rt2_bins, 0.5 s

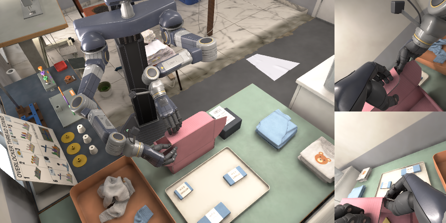R 693 -52 210, -23 89 -39, 97 17 -20, 0, tips 14 35 125, 21 47 124, 4 52 124, -13 53 123, -28 53 110. L 608 -35 239, 36 7 -93, -93 1 -36, 37, tips 15 -21 124, 21 -73 125, 4 -73 126, -12 -73 122, -28 -75 110. Base. Camera 1212 -219 1077, -63 19 -76, 38 92 -8

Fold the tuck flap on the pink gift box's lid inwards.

0 128 128 128 130 115 129 255 129 129 127 128 128 128 128 128 128 128 128 128 128 128 128 129 128 139 127 132 128 164 128 128 128 128 127 129 128 128 128 128 128 128 128 128 128 128 128 128
